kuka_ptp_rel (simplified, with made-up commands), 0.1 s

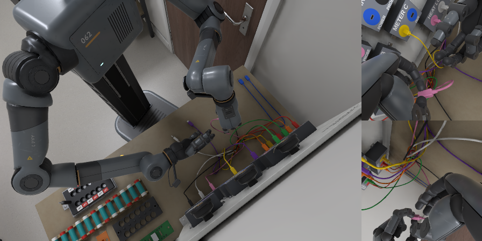R joints 19 59 -61 104 -2 25 -133, 507 -46 176, 34 82 46, 12 45 -89, 25, tips 17 26 124, 25 67 125, 6 67 125, -13 40 66. L joints 39 29 -47 112 31 -95 22, 526 40 176, -8 33 -94, -77 58 27, 1, tips 17 -32 107, 25 -55 109, 6 -45 63, -14 -43 56. Torso joints 739. Base. Camera 587 -229 911, -25 23 -94, 82 56 -8

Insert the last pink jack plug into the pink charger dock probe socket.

R: PTP_REL {A1 -0.01, A2 0.00, A3 0.00, A4 0.06, A5 -0.02, A6 -0.06, A7 -0.01}
R: GRIP(24.9)
L: PTP_REL {A1 1.00, A2 0.05, A3 0.34, A4 -0.23, A5 2.19, A6 0.44, A7 -3.46}
L: GRIP(0.0)
